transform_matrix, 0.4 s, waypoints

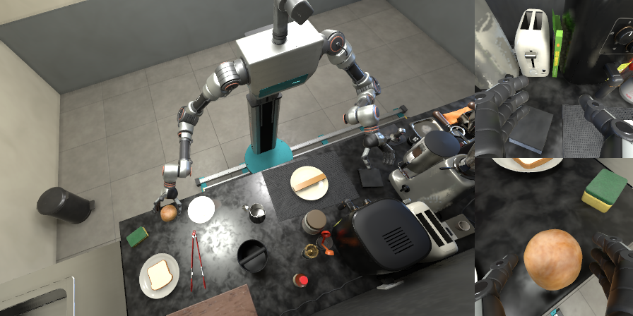R 417 -783 938, 56 -43 -70, -51 -85 12, 102, tips 0 -60 145, 23 60 147, 0 60 147, -23 59 147. L 639 249 1131, 82 -8 -56, -9 -100 0, 70, tips 0 44 145, 23 -42 147, 0 -43 147, -23 -42 147. Base. Camera 903 -435 2172, -46 8 -88, 34 94 -9
right matrix: 0.652 -0.507 0.563 0.417 -0.291 -0.854 -0.433 -0.783 0.700 0.119 -0.704 0.938; gripper: 0.102; thumb: 0.000 -0.060 0.145; index: 0.023 0.060 0.147; middle: 0.000 0.060 0.147; ring: -0.023 0.059 0.147
left matrix: 0.558 -0.093 0.825 0.639 -0.053 -0.996 -0.077 0.249 0.828 -0.001 -0.560 1.131; gripper: 0.070; thumb: 0.000 0.044 0.145; index: 0.023 -0.042 0.147; middle: 0.000 -0.043 0.147; ring: -0.023 -0.042 0.147
base: 0.000 0.000 0.000

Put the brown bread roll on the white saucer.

right matrix: 0.652 -0.508 0.563 0.419 -0.290 -0.853 -0.434 -0.784 0.700 0.120 -0.704 0.934; gripper: 0.100; thumb: 0.000 -0.059 0.146; index: 0.023 0.058 0.147; middle: 0.000 0.057 0.147; ring: -0.023 0.058 0.147
left matrix: 0.558 -0.094 0.825 0.639 -0.053 -0.996 -0.077 0.249 0.828 -0.001 -0.560 1.131; thumb: 0.000 0.046 0.145; index: 0.023 -0.043 0.147; ring: -0.023 -0.043 0.147
